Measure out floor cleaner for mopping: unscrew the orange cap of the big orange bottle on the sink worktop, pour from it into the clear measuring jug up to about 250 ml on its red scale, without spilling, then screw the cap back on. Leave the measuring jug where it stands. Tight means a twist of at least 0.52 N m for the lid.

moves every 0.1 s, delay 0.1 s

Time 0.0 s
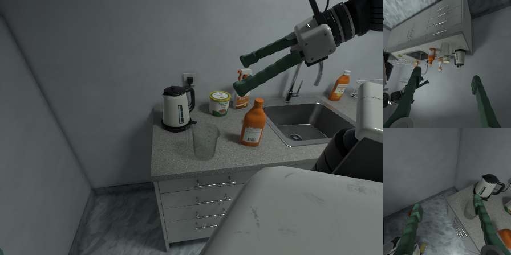C536 R525538355424558530528487595124e639539312 L447538269531555578409493541124e366522173

hold
R497498501501498499500
R491495501502496498500
R481491502504492496500
R471488503506488495500
R463489503507486495500
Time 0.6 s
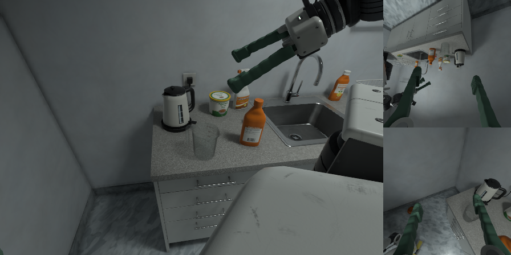C536 R517534356425561524515480597124e634531322 L447538269531555578409493541124e366522174

R460492502508485496500
R460494500508485497500e468487547
R464497498506486499500e470495541
R468500498504488500500e476498531
R470502497504490501500e479498524
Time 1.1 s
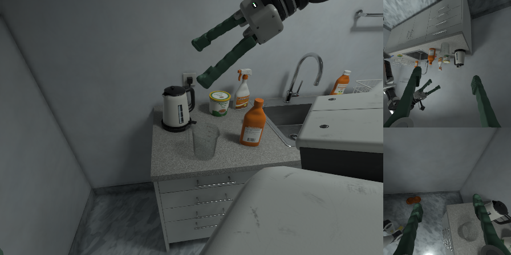C536 R497532356423563511488469594124e619524344 L447538269531555578409493541124e366522173

R470503495504490501500e481498521
R469505493503490502500e480504522
R469507493503490503500e481506520
R468507493503489504500e486503515
R467508491502489506500e488504512
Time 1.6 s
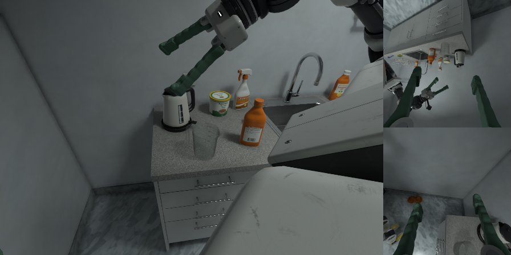C536 R480535352420560500471462588124e609523354 L447538269531555578409493541124e366522173

R466509489501490508500
R465509488500490509500
R464508487499491512500
R464508487499492514500
R466506488498494516500
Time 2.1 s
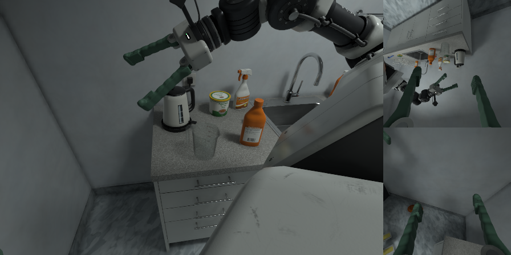C536 R461540346412545485463456582124e602527360 L447538269531555578409493541124e366522173

R469503492496498518500
R472501495494501520500e483566515
R477500499494503519500e484572510
R486499506493506516500e490562501
R492497511493508514500e497548494
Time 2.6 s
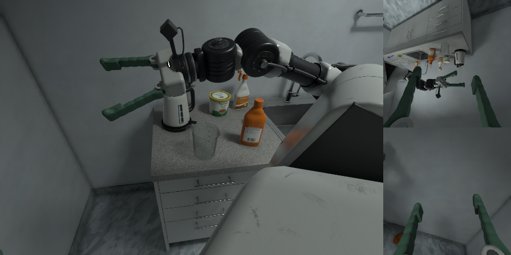C536 R448541344403515483478454586124e596550365 L447538269531555578409493541124e366522173

R495498512494508514500e500538491
R499498519493511515500e501543486
R505502532489517515500
R513504543487521515500
R520510548487523512500
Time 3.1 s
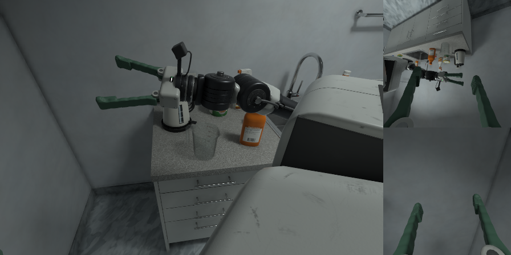C536 R449541359402485511515470594124e596584355 L447538269531555578409493541124e366522173

R526515549487523509500
R529519546488521506500
R531522543489520504500
R532524541490519503500
R534526538490518502500
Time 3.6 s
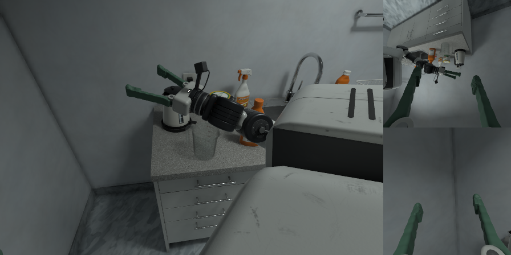C536 R465552384416482551553493585124e597606335 L447538269531555578409493541124e366522173

R536527535490518501500e502520470
R537528532491517500500e502518471
R538529529491516499500e500518471
R540531527491516499500e499517471
R541530525492516499500e498515472
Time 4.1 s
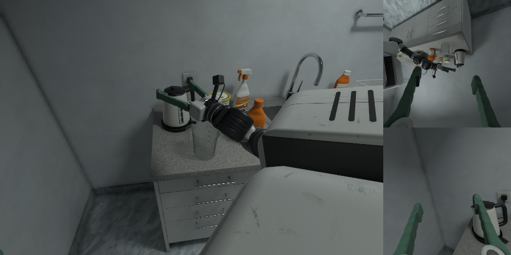C536 R486568401436494577576507564124e599615319 L447538269531555578409493541124e366522173

R542531523492516498500
R542531520492515498500
R544531517492515498500
R546531514493515498500e501507475
R546531512493514497500e504503478
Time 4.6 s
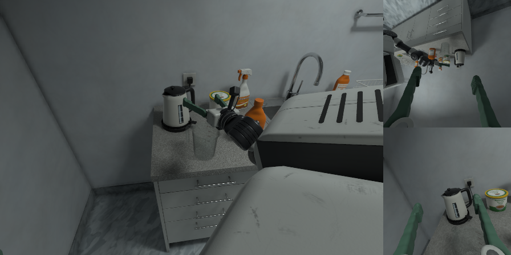C536 R510585411460508591591511539124e601620304 L447538269531555578409493541124e366522173

R547530511493514497500
R548529510493514497500
R548529507493514497500
R550527504493514496500
R551525501494513496500
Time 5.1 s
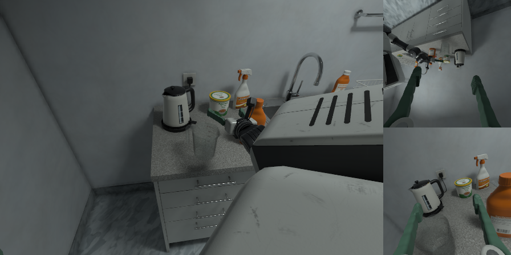C536 R537601416484522596599509514124e600623292 L447538269531555578409493541124e366522173

R552525499494513496500
R553525498495514496500
R549523498495513496500
R543520498495511497500
R535516498496509498500
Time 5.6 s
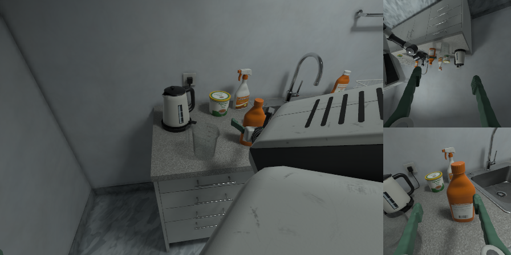C536 R563614415508532594600502491124e599624282 L447538269531555578409493541124e366522173

R524511499497507498500
R514507500
R506503500
R502500500500501500500
hold
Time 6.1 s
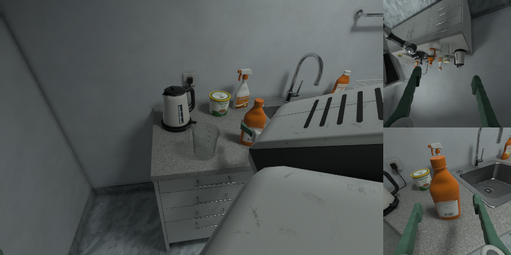C536 R571618415514534593599500485124e599624280 L447538269531555578409493541124e366522173

hold
R500503503
R500507507
R500512512500499500500
R500517517
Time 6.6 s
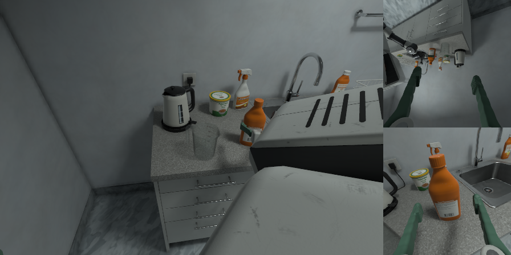C536 R571621418514534593599500485124e598625282 L447538269531555578409493541124e366522173

R501519521500499500500
R501519523
R502516523500499500500
R502512522
R502509520
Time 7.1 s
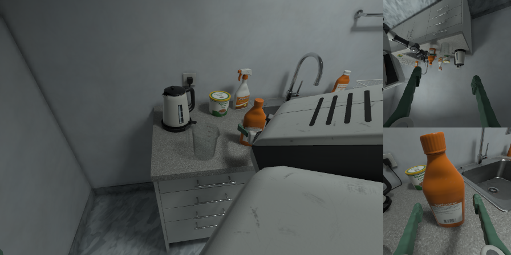C536 R571629429513534593599500486124e598624288 L447538269531555578409493541124e366522173

R502507516
R502505511
R501503507
R501501504
hold
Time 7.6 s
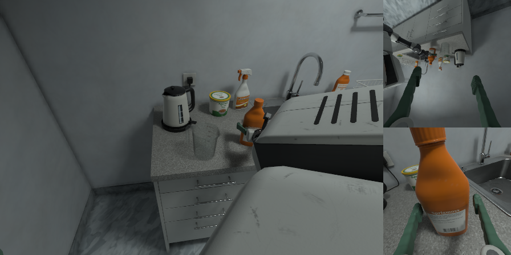C536 R572632436513534593599500486124e598624294 L447538269531555578409493541124e366522173

hold
R500500499500500500460
hold
hold
hold
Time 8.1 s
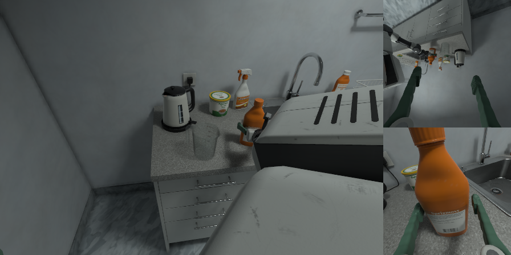C536 R572632436513534593599500486106e598624294 L447538269531555578409493541124e366522173

hold
hold
hold
hold
hold
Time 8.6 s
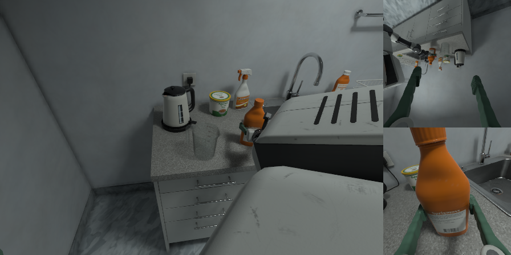C536 R572632436513534593599500486098e598624294 L447538269531555578409493541124e366522173

hold
R500496500 L500500500500500500460
R499492499 L500500500500500500460
R498485496500498500500e504498497 L500500500500500500460
R495478490501495499500 L500500499500500500460
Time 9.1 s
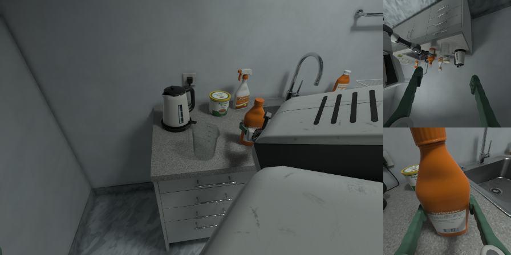C536 R572630434512535593599500487098e598623293 L447538269531555578409493541105e366522173

R491475480502492499500 L500500498500500500465
R487476471503488499500
R483481464504485498500
R479485460504483498500
R476489458504482498500
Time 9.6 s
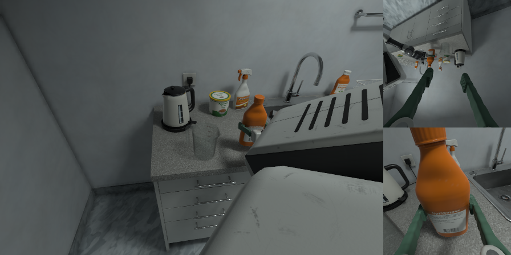C536 R564620419491531595599497510098e612614279 L447538269531555577409493542070e366522173

R474491458503481498500 L499500499
R473492458503481498500
R470493458504481498500
R467495457504482498500
R465496457503482498500
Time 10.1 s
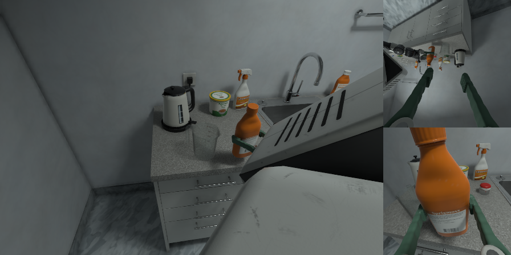C536 R548618396460526588590492544098e622601263 L447538269531555577409493541070e366522173

R464497458503482498500
R462499459504482499500
R460500460504482499500
R459501460503483498500
R458501461503483498500
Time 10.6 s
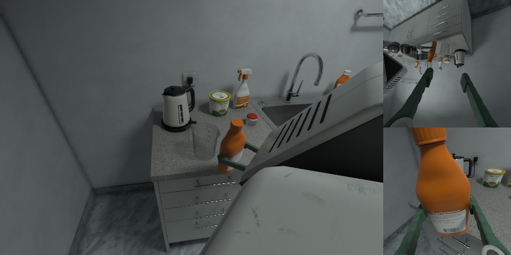C536 R528618374434524572571486569098e624595257 L447538269531555577409493541070e366522173

R458502462503484499500
R456502464503485499500
R455503466503485499500
R455503467502485499500
R454502468502486499500
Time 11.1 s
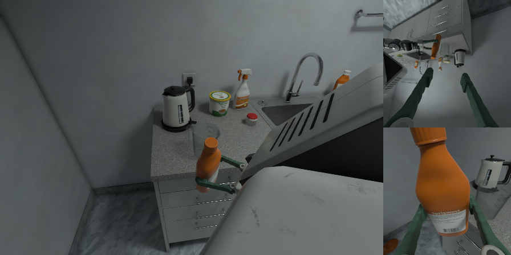C536 R504621355417523551548480586098e623599261 L447538269531555577409493541070e366522173

R453502469502487499500
R453502471502488499500
R452501473502488499500
R451500474502488499500 L500500500
R451500476502489499500 L497503504499503503500
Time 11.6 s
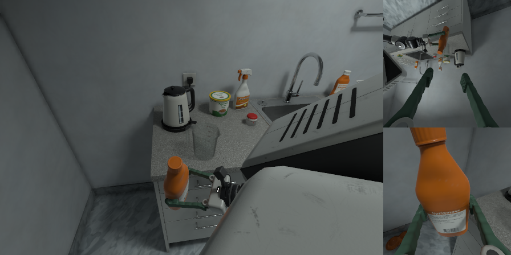C536 R478623339408523532527476593098e613613273 L447538270531555578409493541070e366522174

R450499477502489499500 L494506509498507508500
R449497479502490499500 L490512516496512514500e503493512
R449495481502490499500 L485516523494517519500e507480513
R450494483501491500500e455526529 L481519528493520523500e511470517
R452493486501492500500e453524530 L477522530493522526500e515469528
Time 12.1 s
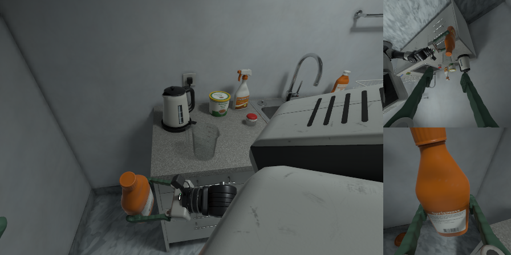C536 R450622328404524516509473596098e592628289 L441545280531570564428474564070e369515181

R453491488501492499500e452519532 L475524531492523528500e519472539
R451486490502492500500e449513535 L475521533492524528500e525469544
R450486492501492500500e446509536 L473523534492524529500
R450484493501492499500 L470525534491524530500
R454481495501493500500 L472521532492522529500e542465541
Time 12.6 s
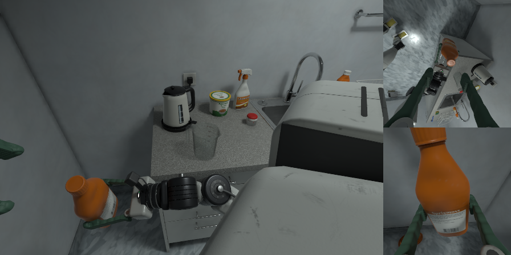C536 R423616322403526502494470595098e563635307 L426558298512591539483463591070e383499204

R460483497501494500500 L476518528493519525500e545461530
R470485498501496500500 L481511520495514519500e540466520
R480487498501497500500 L487506512497509514500e530476513
R490493499 L493504506499505508500e517487506
L498501502500502503500
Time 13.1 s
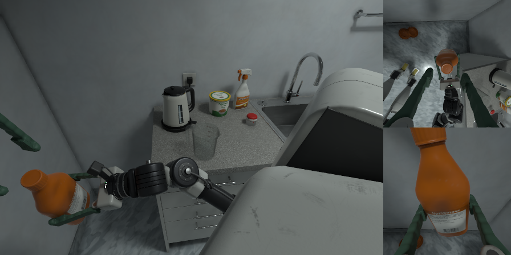C536 R408611322404527495487469594098e546633317 L416564308492595529517472595070e401484215

hold
R500497500
hold
hold
hold
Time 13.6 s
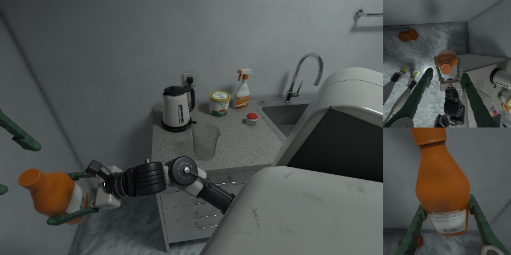C536 R408611322404527495487469594098e546633317 L416564308491595529517472595070e402484215

L501500499
hold
hold
L501503500500502501488
L500508501500503501500
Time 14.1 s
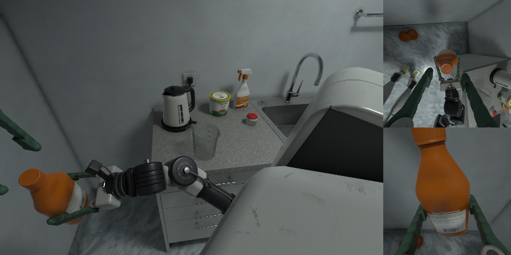C536 R408611322404527495487469594098e546633317 L416565308491595530518472594070e401484215

L498514503500505501500
L497519505500507502500
L497522506500507502500
L498522505500505501500
L498518505500503501500
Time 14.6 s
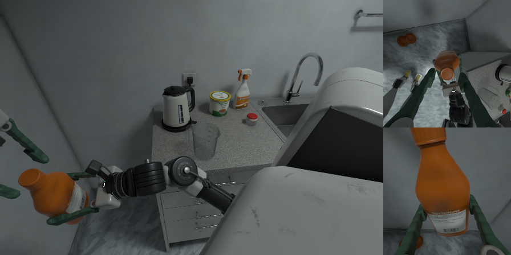C536 R408611322404527495487469594098e546633317 L415575311492595530529473592058e399489218

L499514504
L499509502
L500505501
L500502500
hold
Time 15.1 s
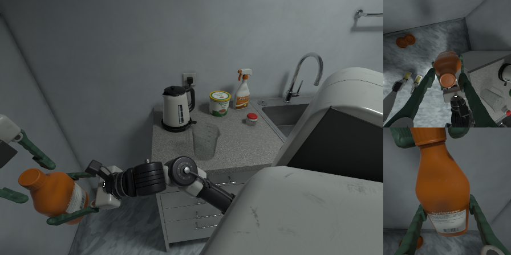C536 R408611322404527495487469594098e546633317 L414580312491595530530474592058e399492220

L501500500
L501499500500500500466
hold
hold
hold
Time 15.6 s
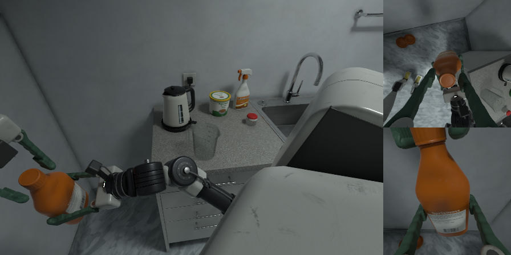C536 R408611322404527495487469594098e546633317 L414580312491595530530474592048e399492220

hold
hold
hold
hold
L500500499500499499500
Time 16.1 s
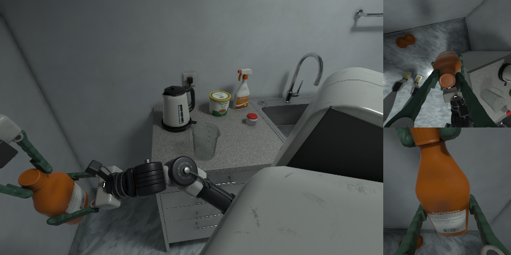C536 R408611322404527495487469594098e546633317 L414580312491595530530474592038e399492220

L501500499501493498500
L501499500501485495500
L500499501503474491500
L500499500503464488500
L500499499504457486500
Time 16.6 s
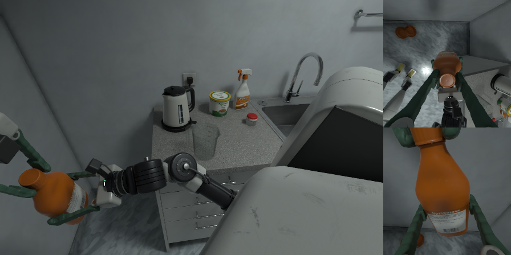C536 R408611321404527493484469594098e545632319 L414580312492595530495469595037e397495220

L500499498504453485500
L500500498503451484500
L501500499503452484500
L501500499503452484500
L501500499503453484500
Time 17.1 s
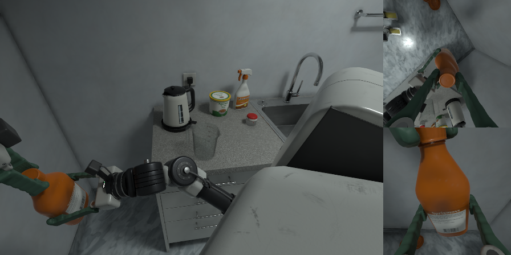C536 R408611321404527495487470594098e546633317 L414580312491595531416476549037e394501222

L501500498503453484500
L502500498503454484500
L502500498503456484500e498507502
L502500499503459484500
L502499499503460485500e500498499
